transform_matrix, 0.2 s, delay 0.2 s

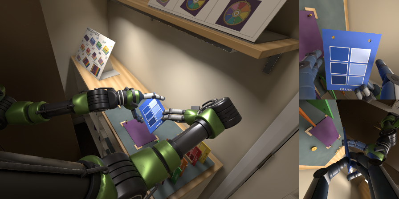R 590 -1 1089, -48 76 -44, -71 -4 71, 0, tips 0 -7 144, 12 7 147, -12 7 147. L 572 89 1063, 77 -10 -63, 62 -13 78, 126, tips 0 72 146, 12 -71 147, -12 -71 147. Camera 263 -350 1527, 44 66 -61, 87 -48 11
right matrix: -0.520 -0.707 -0.479 0.590 -0.649 -0.036 0.760 -0.001 -0.554 0.706 -0.440 1.089; gripper: 0.000; thumb: 0.000 -0.007 0.144; index: 0.012 0.007 0.147; middle: -0.012 0.007 0.147
left matrix: 0.158 0.617 0.771 0.572 0.987 -0.126 -0.102 0.089 0.035 0.777 -0.629 1.063; gripper: 0.126; thumb: 0.000 0.072 0.146; index: 0.012 -0.071 0.147; middle: -0.012 -0.071 0.147

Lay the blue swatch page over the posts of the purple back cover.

right matrix: -0.520 -0.707 -0.479 0.589 -0.649 -0.037 0.760 -0.001 -0.555 0.706 -0.439 1.090; thumb: 0.000 0.013 0.133; index: 0.012 -0.012 0.137; middle: -0.012 -0.012 0.137
left matrix: 0.158 0.617 0.771 0.572 0.987 -0.126 -0.101 0.089 0.034 0.777 -0.629 1.062; gripper: 0.106; thumb: 0.000 0.060 0.146; index: 0.012 -0.059 0.147; middle: -0.012 -0.059 0.147
